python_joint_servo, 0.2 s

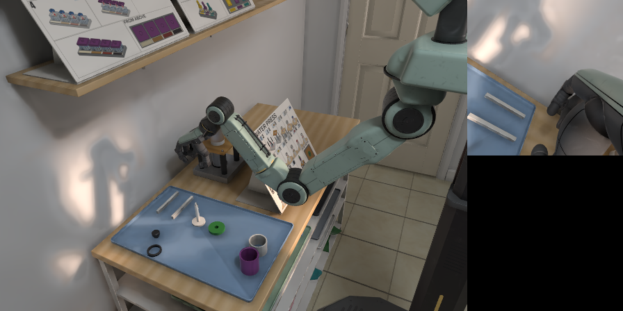R joints -15 37 104 -8 -105 8, 704 161 184, 1 -1 -100, 100 5 1, 33, tips 21 21 131, 20 93 137, 8 52 90, -13 48 80. Torso joints 555. Base. Camera -70 902 877, 53 -66 -53, -80 -59 -6
arm.servo_j([-0.267, 0.649, 1.823, -0.141, -1.828, 0.132])
arm.gripper.move(0.033)
arm.move_thumb(0.021, 0.021, 0.131)
arm.move_index(0.020, 0.093, 0.137)
arm.move_middle(0.008, 0.052, 0.090)
arm.move_ring(-0.013, 0.048, 0.080)
torso.move(0.555)
base.move(0.000, 0.000, 0.000)

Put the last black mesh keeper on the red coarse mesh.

arm.servo_j([-0.355, 0.612, 1.801, -0.185, -1.766, 0.198])
arm.gripper.move(0.031)
arm.move_thumb(0.021, 0.022, 0.131)
arm.move_index(0.021, 0.092, 0.133)
arm.move_ring(-0.013, 0.048, 0.079)
